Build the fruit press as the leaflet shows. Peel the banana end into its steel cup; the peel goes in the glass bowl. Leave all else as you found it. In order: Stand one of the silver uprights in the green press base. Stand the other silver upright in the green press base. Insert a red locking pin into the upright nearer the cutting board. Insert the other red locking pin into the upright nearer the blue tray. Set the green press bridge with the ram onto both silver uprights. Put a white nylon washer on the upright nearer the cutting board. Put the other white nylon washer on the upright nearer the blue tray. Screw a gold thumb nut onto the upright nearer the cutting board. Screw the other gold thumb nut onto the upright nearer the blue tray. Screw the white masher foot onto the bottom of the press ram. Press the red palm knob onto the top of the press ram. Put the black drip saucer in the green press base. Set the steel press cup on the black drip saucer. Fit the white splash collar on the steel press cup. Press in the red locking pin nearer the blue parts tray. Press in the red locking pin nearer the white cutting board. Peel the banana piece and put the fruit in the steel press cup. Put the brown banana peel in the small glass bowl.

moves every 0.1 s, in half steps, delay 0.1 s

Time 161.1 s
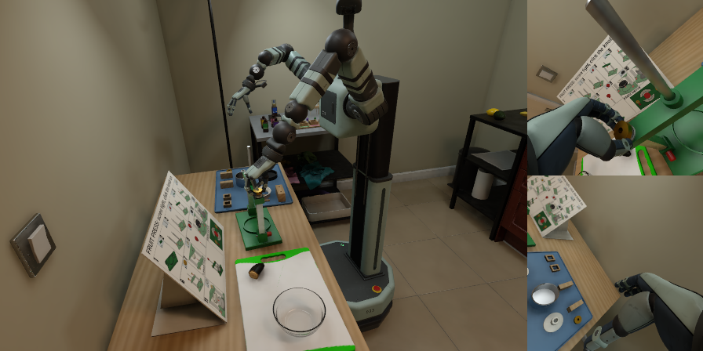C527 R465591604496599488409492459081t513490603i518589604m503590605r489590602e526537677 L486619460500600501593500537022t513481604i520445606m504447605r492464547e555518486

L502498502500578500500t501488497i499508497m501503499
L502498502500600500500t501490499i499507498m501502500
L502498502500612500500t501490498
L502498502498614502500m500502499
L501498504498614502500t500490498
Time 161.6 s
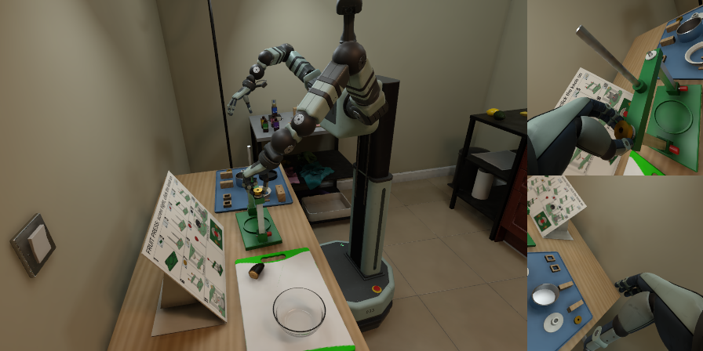C527 R465591604496599488409491459081t513490603i518589604m503590605r489590602e526537677 L486619461501600501589500454023t513481604i520444606m505446605r492464547e556529473

L503498507500614500500
L505498507500614498500
L506498503498614498500
L506500501498612500500
L508498499498610500500
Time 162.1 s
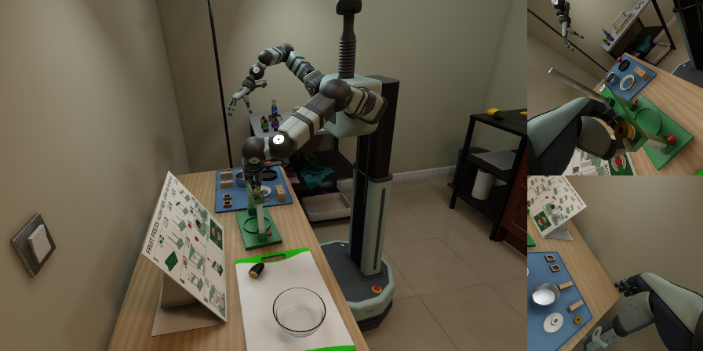C527 R465591604496599488409492459081t513490603i518589604m503590605r489590602e526537677 L485619462501600500506500400023t513481604i520444606m505446605r492464547e544554466

L508498499498610498500t500488497i499509498m500503499e440572533
L508500503498612498500t500486497m500504499e437542555
L507498505500614498500t500488497m500503499e442516562
L505498505500614498500t500489498i498508498e452492563
L506498503498614498500t501488497e460474563
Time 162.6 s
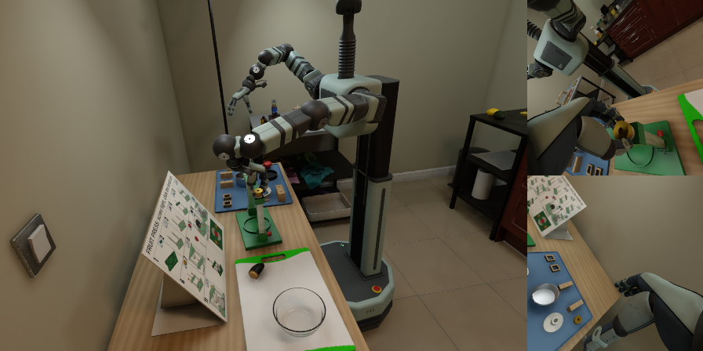C527 R465591604496599488409492459081t513490603i518589604m503590605r489590602e526537678 L487619461501600499419500441022t512481604i521445606m505446605r492464547e531563478

L506498501498612500500t501489498
L505498497500610500500t501490498i499507498m500502500e477480547
L505498497500604500500
L504498499498568500500e484488538
L504498501500528500500
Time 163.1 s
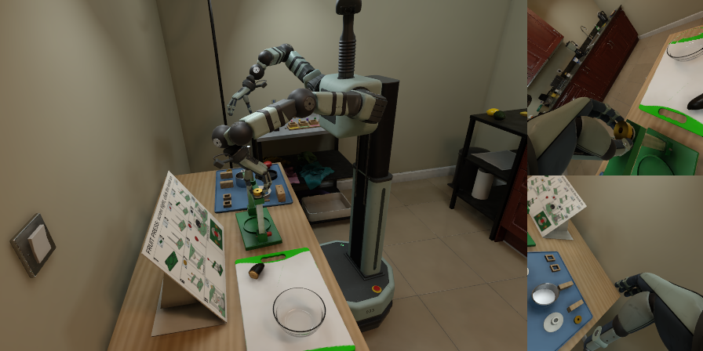C527 R465591604496599488409492459081t513490603i518589604m503590605r489590602e526537677 L487619461500600498404500527023t512481604i520444606m505446606r492464547e525556490

L504498499
hold
Lt500490498
Lt500492498i499506498m500502499
Lt500497500i500502500m500501500
Lt501500500i500499500m500499500
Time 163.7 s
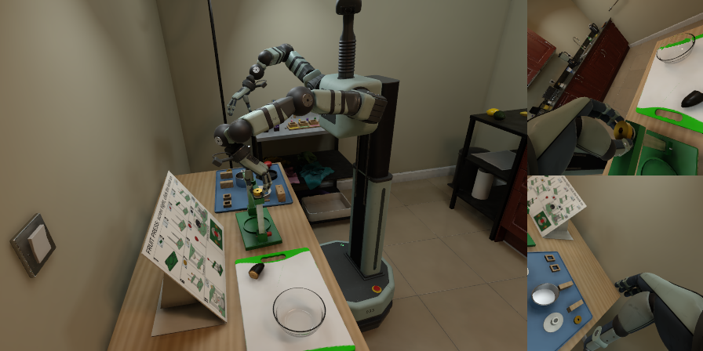C527 R465591604496599488409492459081t513490603i518589604m503590605r489590602e526537678 L487619461500600499404500528024t512482605i521444606m505446606r492464547e524556490

L504498501500498500500t500501500
L504500501500496500500i500499500m500499500
L502502498500492502500t500501500i500499500m500499500
L501504496500484502500t500502500i500497500m500497500
L501502496500452500500t500506500i500493500m500491500r500501502
L504500499502418500500t500506500i500492500m500487499r500501504
